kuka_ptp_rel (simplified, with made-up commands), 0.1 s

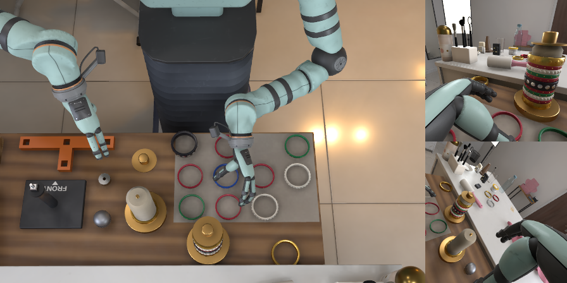R joints 82 84 -62 127 99 -76 70, 445 -206 313, 0 0 -100, 94 34 0, 81, tips 13 -10 103, 18 89 104, 3 90 105. L joints 25 27 -49 107 2 -81 148, 498 79 60, 55 -50 -67, -72 -69 -8, 81, tips 13 8 104, 18 -87 105, 3 -87 105. Torso joints 301. Base. Camera 848 33 1283, -37 0 -93, 1 100 0

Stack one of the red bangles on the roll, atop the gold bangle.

L: PTP_REL {A1 -0.30, A2 0.70, A3 0.27, A4 0.28, A5 0.09, A6 0.57, A7 -0.16}
